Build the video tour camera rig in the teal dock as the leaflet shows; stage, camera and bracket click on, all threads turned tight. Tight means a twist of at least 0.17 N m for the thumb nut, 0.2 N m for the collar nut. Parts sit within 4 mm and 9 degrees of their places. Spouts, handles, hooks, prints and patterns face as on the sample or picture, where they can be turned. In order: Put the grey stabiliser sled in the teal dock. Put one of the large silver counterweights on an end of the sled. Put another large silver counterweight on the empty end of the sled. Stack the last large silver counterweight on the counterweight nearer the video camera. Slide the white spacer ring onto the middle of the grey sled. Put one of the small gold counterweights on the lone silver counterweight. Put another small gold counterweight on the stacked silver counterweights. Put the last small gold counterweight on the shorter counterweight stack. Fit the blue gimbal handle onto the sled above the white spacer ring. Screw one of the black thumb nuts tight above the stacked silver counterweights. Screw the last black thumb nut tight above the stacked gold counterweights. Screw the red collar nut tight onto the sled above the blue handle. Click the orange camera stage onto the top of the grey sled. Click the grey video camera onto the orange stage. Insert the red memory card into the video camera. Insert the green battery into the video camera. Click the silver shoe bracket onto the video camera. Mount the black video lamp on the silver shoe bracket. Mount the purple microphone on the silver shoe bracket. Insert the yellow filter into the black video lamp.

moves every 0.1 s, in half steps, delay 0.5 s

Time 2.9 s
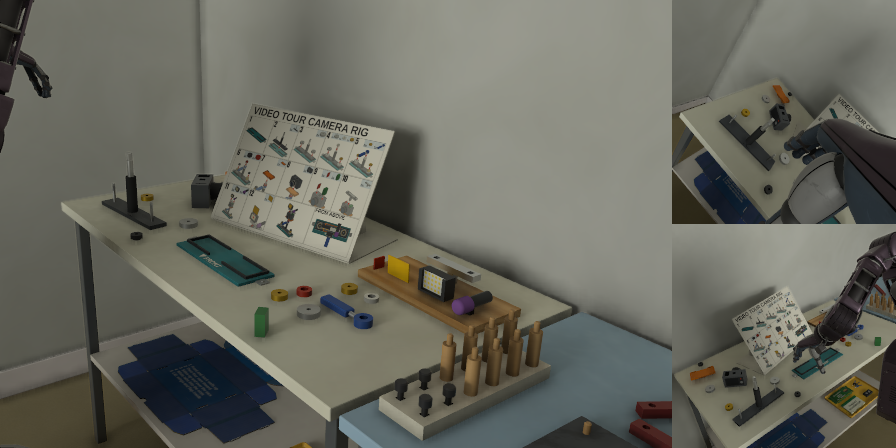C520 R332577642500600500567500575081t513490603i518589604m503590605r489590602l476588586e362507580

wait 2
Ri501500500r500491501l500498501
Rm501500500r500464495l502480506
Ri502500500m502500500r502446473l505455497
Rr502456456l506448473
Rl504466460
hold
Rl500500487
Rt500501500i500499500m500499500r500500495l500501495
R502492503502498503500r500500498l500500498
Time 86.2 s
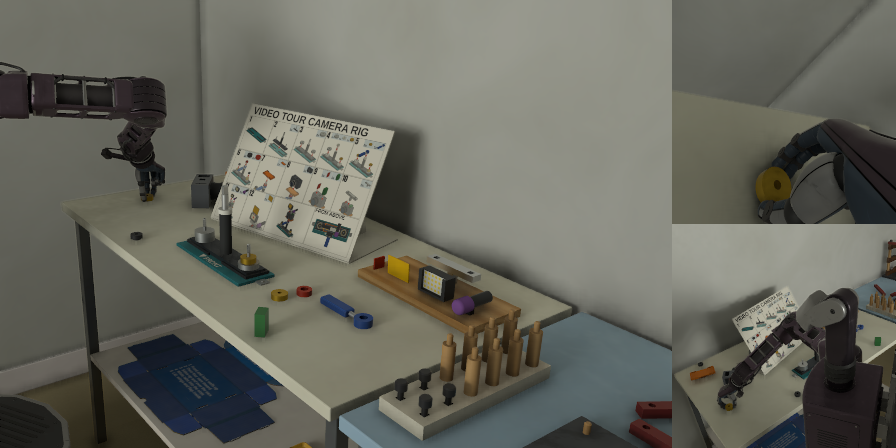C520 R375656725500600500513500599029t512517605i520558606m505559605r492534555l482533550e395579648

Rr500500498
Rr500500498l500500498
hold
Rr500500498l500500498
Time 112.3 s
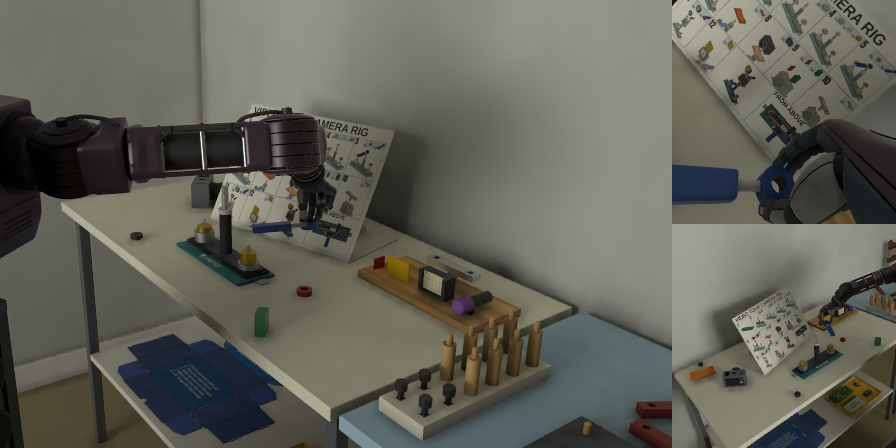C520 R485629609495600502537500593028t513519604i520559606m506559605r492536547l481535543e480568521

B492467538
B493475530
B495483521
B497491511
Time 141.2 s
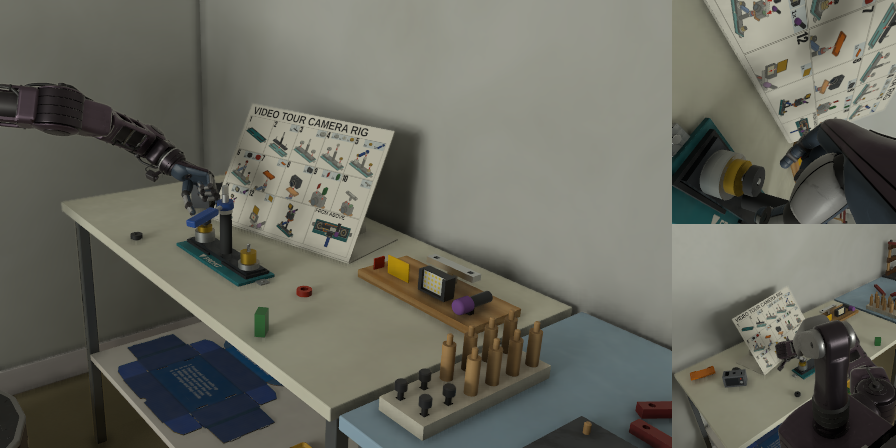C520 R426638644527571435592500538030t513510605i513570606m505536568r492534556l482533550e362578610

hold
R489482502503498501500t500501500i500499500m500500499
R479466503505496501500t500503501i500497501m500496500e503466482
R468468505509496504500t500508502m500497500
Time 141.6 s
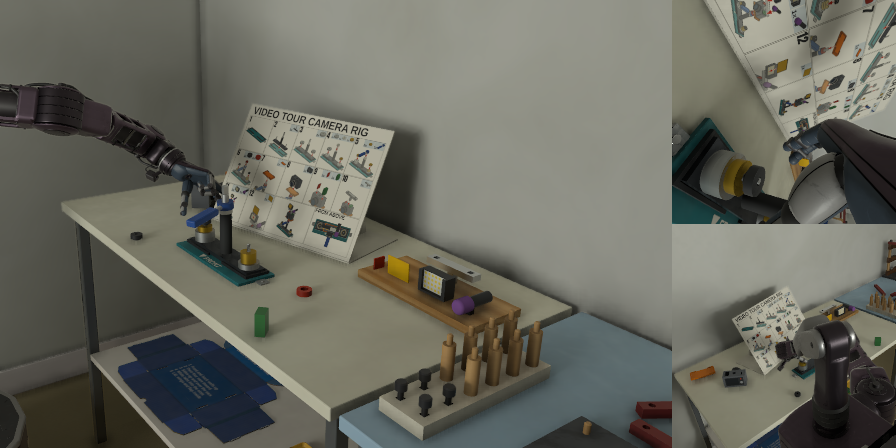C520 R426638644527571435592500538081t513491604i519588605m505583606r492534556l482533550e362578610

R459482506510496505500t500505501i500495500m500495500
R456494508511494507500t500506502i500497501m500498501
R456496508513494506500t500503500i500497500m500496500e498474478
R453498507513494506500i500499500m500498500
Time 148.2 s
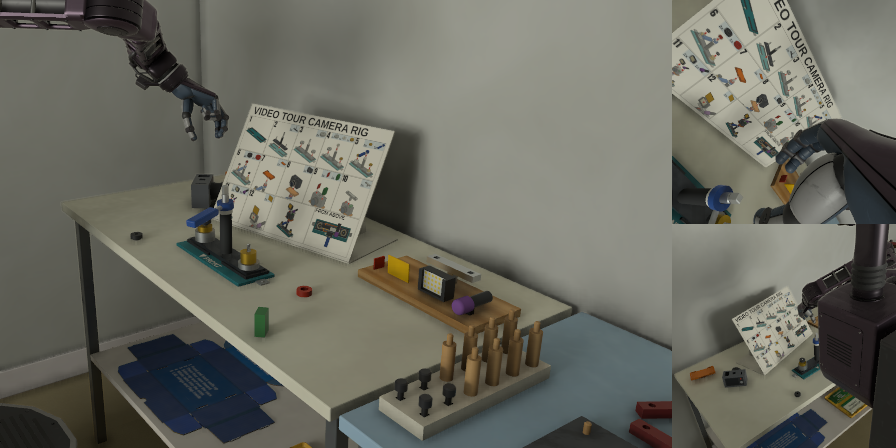C520 R429592633522592468581500558044t513511605i520568605m505567606r492534556l482532550e402524571

R494508506504494502500
R493522509509486507500
R493550511513476511500
R492572514514470512500
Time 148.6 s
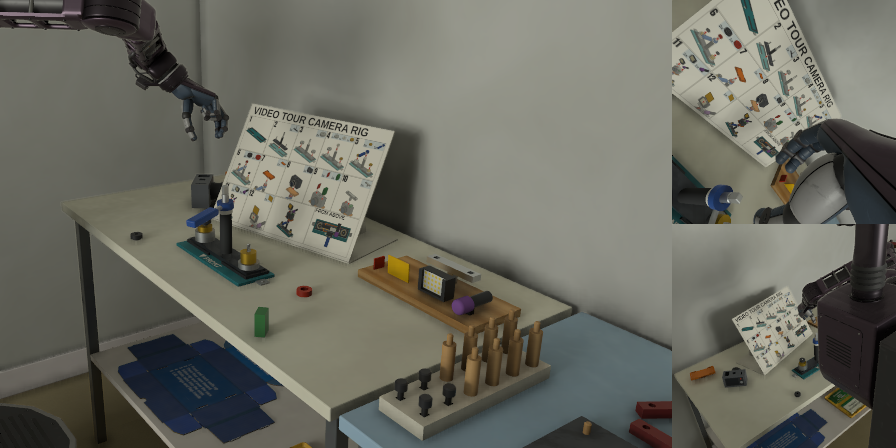C520 R430592633522592468581500558044t513511605i520568605m505567606r492534556l482532550e402524570

R490588518516468516500
R489590521515468517500
R491592520516466519500
R492590521514466520500
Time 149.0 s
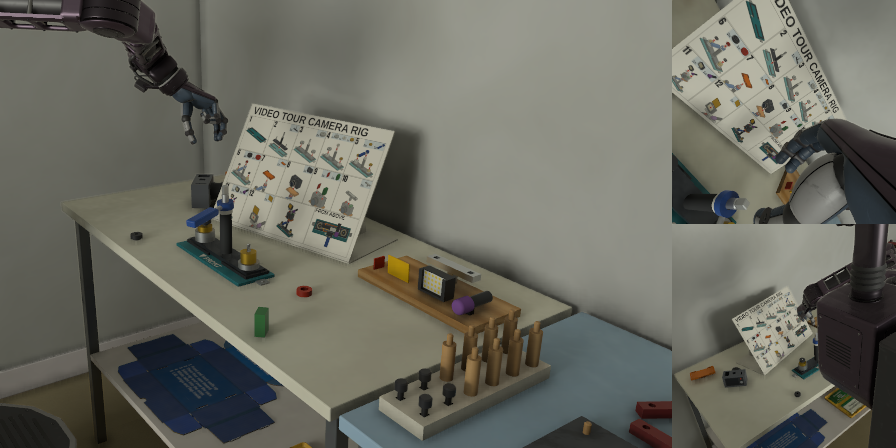C520 R429595634521594473578500563044t513511605i520568605m505567606r492534556l482532550e402525569

R491594520514466520500
R491594520511468519500e497552537
R493582516509474515500e496544540
R496562512507482512500
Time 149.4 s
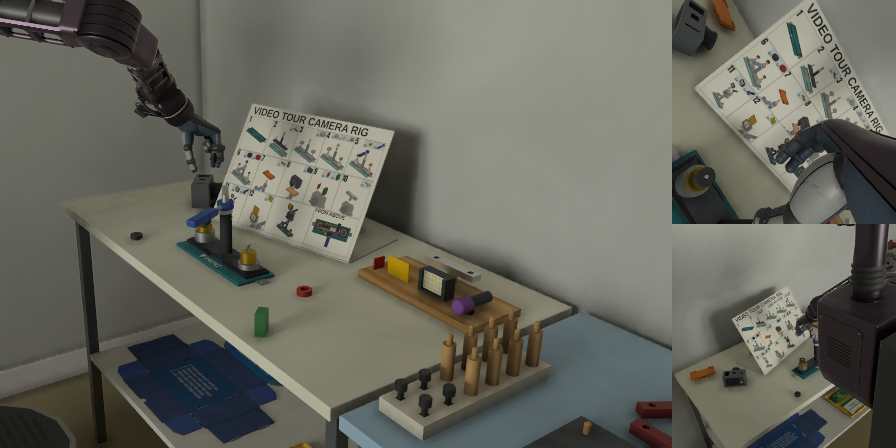C520 R428612638515598487563501578044t513511605i520568605m505567605r492534556l482532550e402533568

R497532507
hold
hold
R497498499
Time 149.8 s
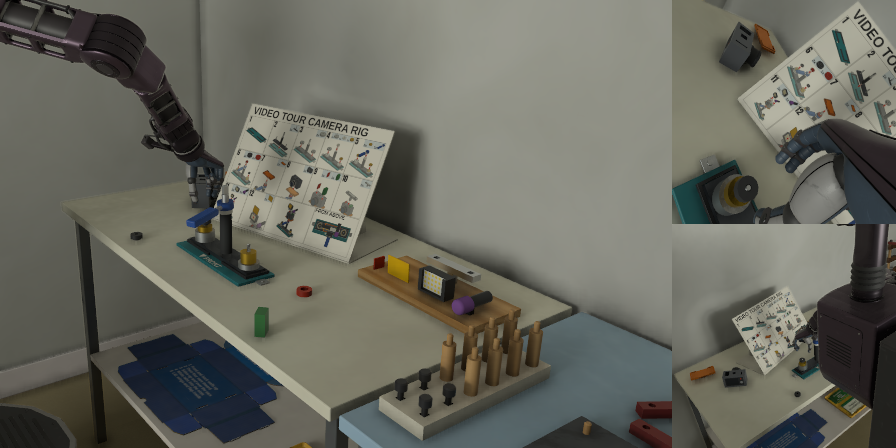C520 R426631642504600497544501590044t513511605i520568605m505567605r492534556l482532550e401542573

hold
R498506501
R500518500
R500526500t500502500i500499500m500499500r500500499
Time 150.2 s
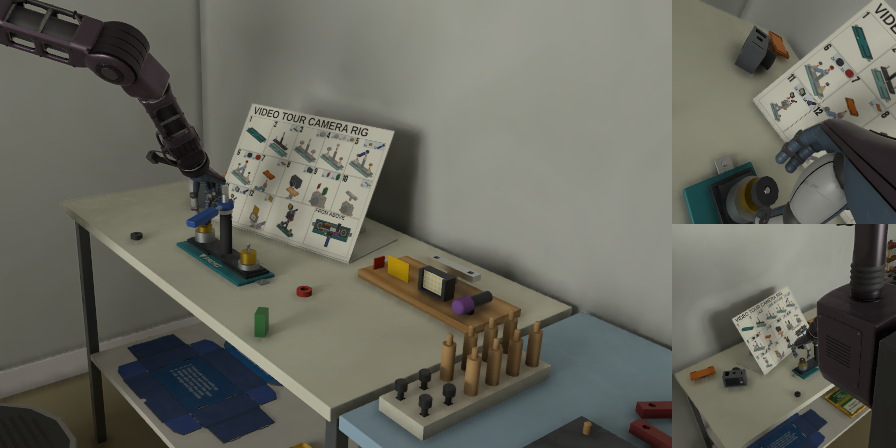C520 R426637644500600500538500592044t513511605i520568605m505567606r492534556l482532550e401545579

R500524500t500508499i500496500m500496499r500500498l501501499
R498518501t500502500i500499500m500498500r500500499l501500500
Rt500507499i500496500m500496499r500500499l501500499
Rt500501500i500498500m500499500r500500501l500500501
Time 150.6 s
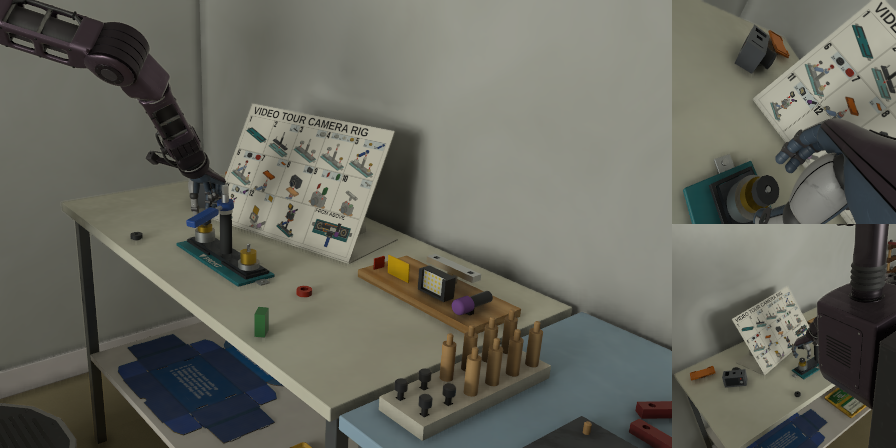C520 R426638644500600500539500592044t513511605i520568605m505567606r492534556l482532550e401546579

Rt500508499i500495499m500496499r500500499l500500499
Rt500503501i500495500m501496501r500500501l500500501
hold
Rt500502501i500496501m500496501
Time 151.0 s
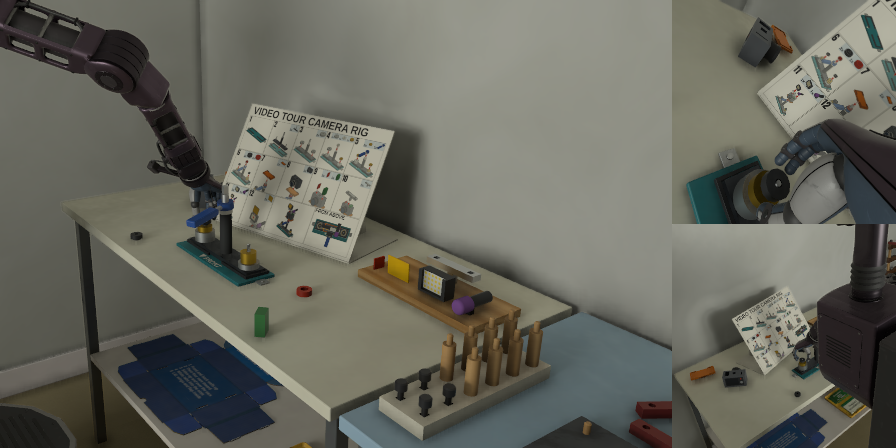C520 R426643644500600500539500592038t513515604i520565605m505565605r492534555l482533550e400549581

Rt500505500i500495500m500495500
Rt500506500i500494500m500494500
Rt500501499i500498499m500499499
Rt500507498i500496499m500497498r500500499l500500499
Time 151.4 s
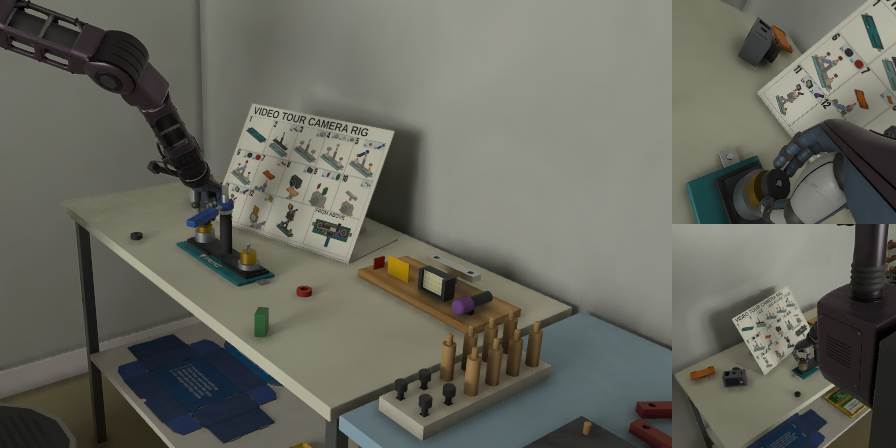C520 R426643644500600500539500592028t513520604i520560605m505561605r492534555l482533550e400549581

Rt501513496i499494498m500494497r500500497l500500498
Rt501517495i499492498m499492497l501500498
Rl501500498
Ri499492498r500500498l501500498
Rm500493498r500500498
Rr500500498l500500498
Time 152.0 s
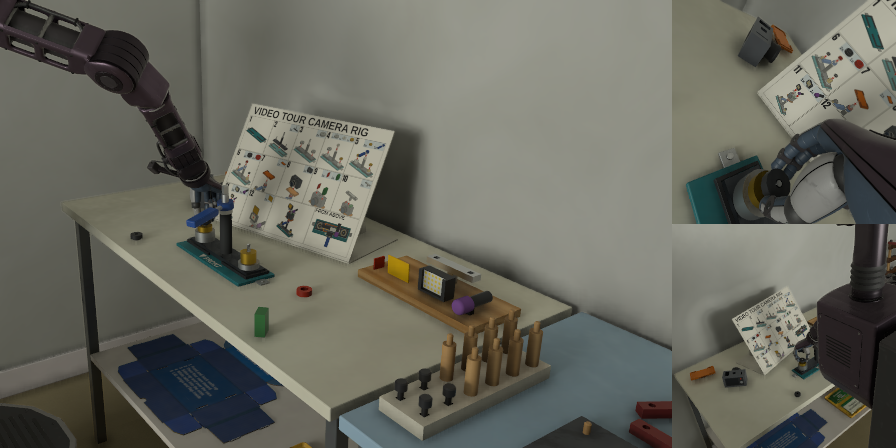C520 R426643644500600500539500592023t513522605i520557605m505557605r492534555l482533550e400549581

hold
Rt500515496r500500498l500500498
hold
R498500501500504500500
R497500502500514500500r500501498l500501499
R494500501500538500500
R496500500500562500500e471564452
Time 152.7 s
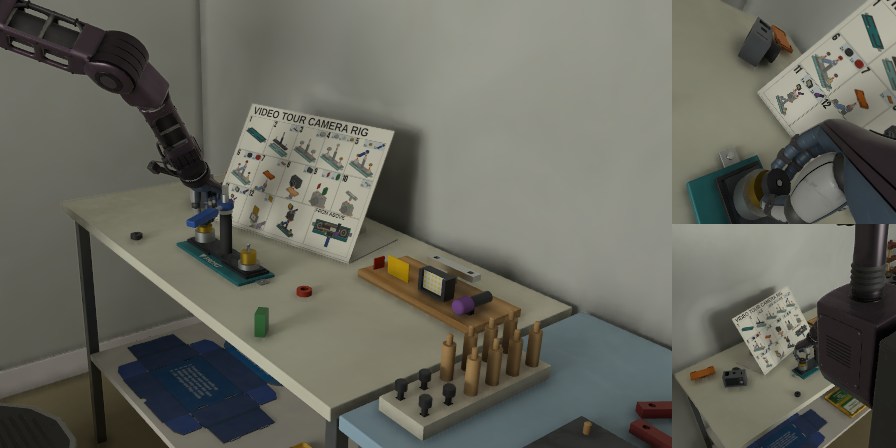C520 R426643644500600500539500592021t513523604i520556605m505557605r492534550l482533546e400549581

R501498497499586498500
R502498499499602498500t504515495r499501499l500501499e475552505
R501498502501614497500
R499498503501616497500e483538557
R498500501499618498500e493516581
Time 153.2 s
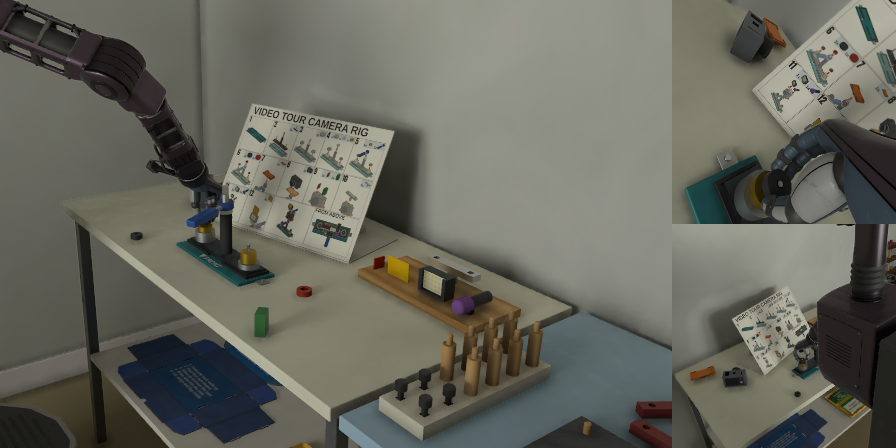C520 R426643644500600500548500587021t511523604i520555605m505557605r492534548l482533544e398554577

R497498502499618498500e501492602
R498498501499612498500e500478609
R498498501497602499500e497468611
R498496501498584501500e495466596
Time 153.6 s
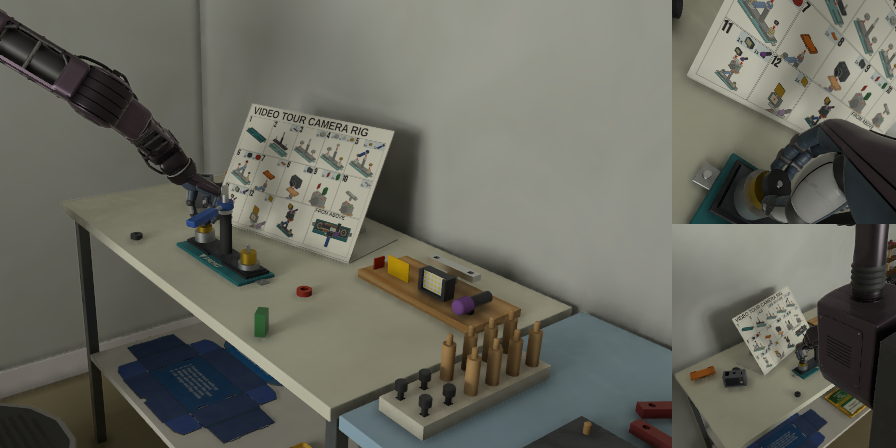C520 R426643644499600500591501540021t512523604i520556605m505556605r491535547l482534543e393565576

R500496500500562500500t502514497r500501500e493472570
R500496500500538500500t501507499i499496499m500497499
R498496501499518498500t500499500i500501500m500501500r500499500e495490526
R498498501499504498500t500498500i500503500m500502500r500499500
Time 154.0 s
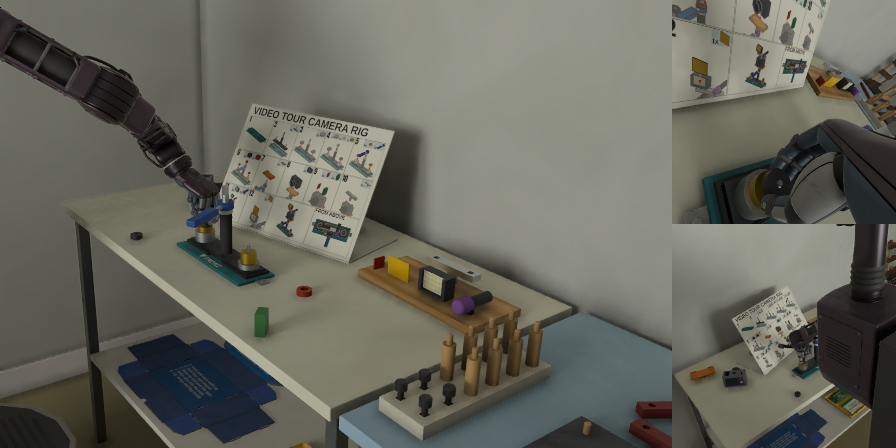C520 R426643644500600500593500463021t513523604i520556605m505556605r491535547l482535543e392566594

R498498501500492500500t500496499i500505500m500504500e505486504
R498496501500470500500m500504500e516474492
R498498501500444500500i500503500m500503500
R497500499500422500500t500498500r500500502l500498502
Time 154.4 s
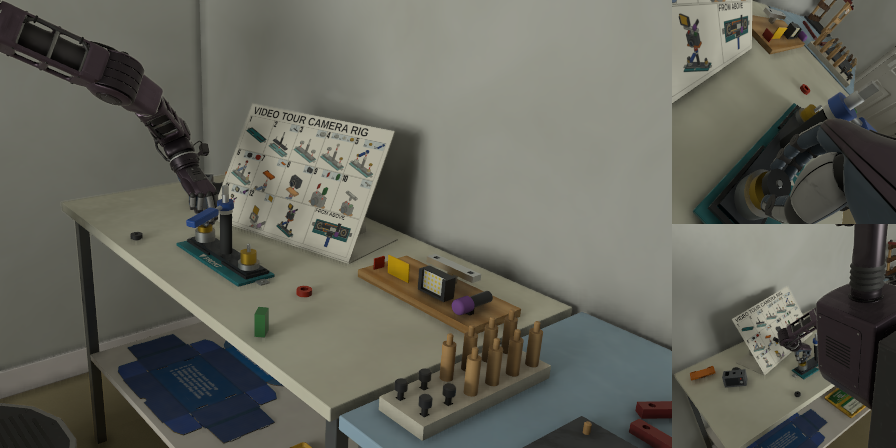C520 R426643644500600500567500426021t513522604i520556605m505556605r491536547l482535543e391561608

R498500497498410501500r500499505l500499504
R498498497498402501500t500499501
R497498499500400500500l500500502
R496500500501400502500r500500502l500500501e517488427
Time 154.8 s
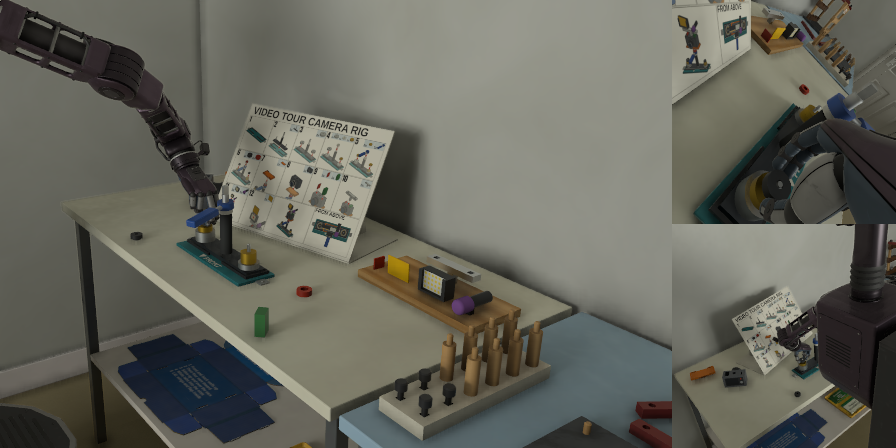C520 R426643644500600500571500430029t512519604i520560605m505560605r491535547l482535543e392558610

R496500500501402502500r500500502l500500501e510502419
R497498499500406500500e503510419
R500498500502412499500t500502500i499498500m500498500r500500502l501499503e499510433
R500498500502428499500t500506500i499495500m500495500r500500502e498506454
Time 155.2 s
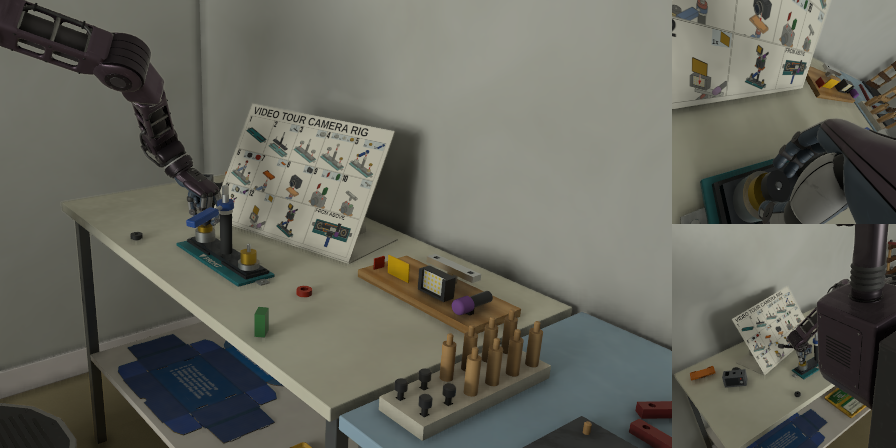C520 R427643644500600499598500481032t512517604i520562605m505562605r492534551l482533546e398552600

R501498502502446499500m500495500e499502475
R499498503500470500500t500505500i500495500m500495500e498504485
R500498500501494502500t501500500i500495500m500494500
R500500500501530502500t500501500i500499500m500499500
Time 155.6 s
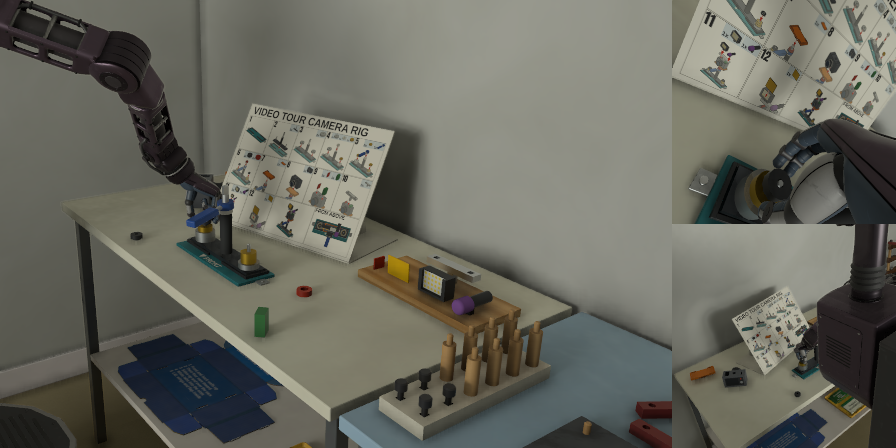C520 R426643644500600499589501546032t512517605i520562605m505562605r492534554l481533548e400551586

R498500501500568500500t500508498i500497499m500497498r500500499l500501499
R497500499499600498500t500515496i499496498m500496497r500500497l500500498
R498498501499616498500t502518495i499494498m500493497l501500498
R500498500499624498500t502516495i499493498l501500498e482534567
